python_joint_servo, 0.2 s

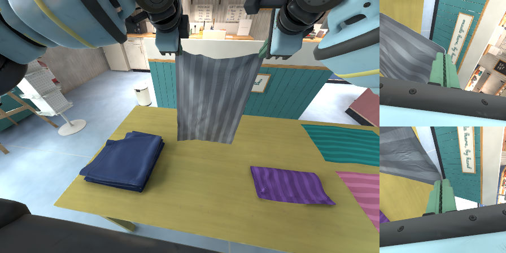R joints 116 25 -55 96 49 -102 143, 611 -138 1278, 77 0 -64, 64 0 77, 2. L joints 136 28 -84 94 67 -85 -24, 612 114 1276, 77 -1 -64, 64 0 77, 2. Torso joints 449. Base. Head 9 43. Camera 170 12 1369, 73 11 -68, 15 -99 0
right.servo_j([2.021, 0.431, -0.959, 1.670, 0.863, -1.788, 2.497])
right.gripper.move(0.002)
left.servo_j([2.371, 0.490, -1.458, 1.639, 1.174, -1.489, -0.426])
left.gripper.move(0.002)
torso.move(0.449)
base.move(0.000, 0.000, 0.000)
head.move(0.149, 0.748)

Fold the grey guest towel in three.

right.servo_j([2.023, 0.432, -0.957, 1.678, 0.866, -1.795, 2.502])
right.gripper.move(0.000)
left.servo_j([2.375, 0.493, -1.457, 1.648, 1.176, -1.493, -0.421])
left.gripper.move(0.000)
base.move(0.003, 0.000, 0.000)
